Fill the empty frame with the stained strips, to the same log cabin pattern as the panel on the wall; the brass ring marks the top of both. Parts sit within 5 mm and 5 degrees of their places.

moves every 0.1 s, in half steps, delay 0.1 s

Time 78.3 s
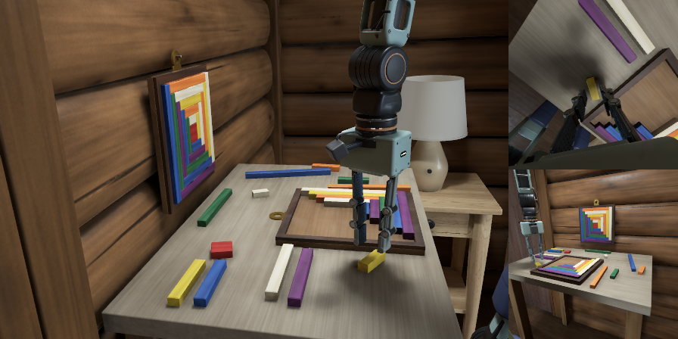C518 R548587420500600500427500568032e571433429

R500512500
R502524501
R500526500
R500522500
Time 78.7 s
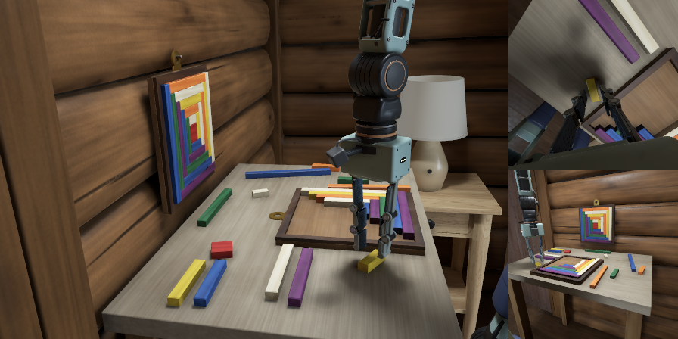C518 R548591420500600500427500568032e569435428

R500516500
R500510500
hold
hold
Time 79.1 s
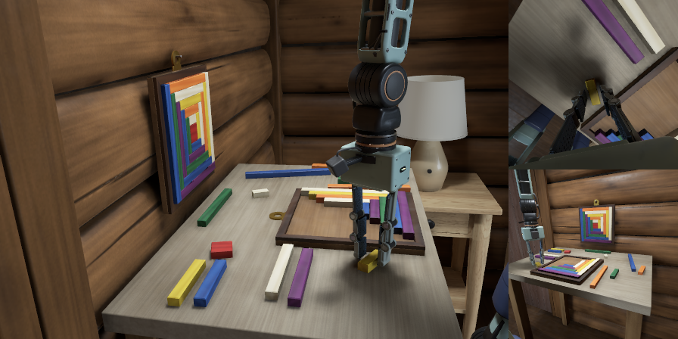C518 R548594420500600500427500568032e566438427

R500500500500500500482
hold
hold
hold
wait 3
